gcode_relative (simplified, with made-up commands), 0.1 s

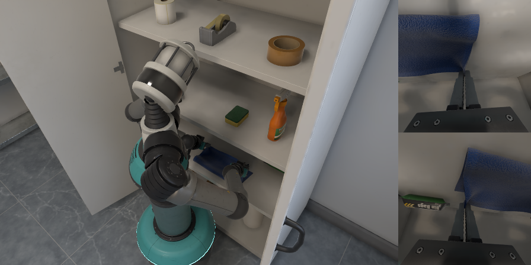R 369 207 60, 47 61 -64, -80 60 -1, 3. L 201 382 60, 48 52 -71, -74 67 -1, 3. Camera 94 -660 1170, 4 72 -70, 99 -10 -4

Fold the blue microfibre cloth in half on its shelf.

T1 G91 G1 X-5.2 Y-4.9 Z9.5 A0.0 B0.0 C0.0 S5.5
T2 G91 G1 X-6.4 Y-5.7 Z9.8 A0.2 B-0.4 C0.5 S5.7
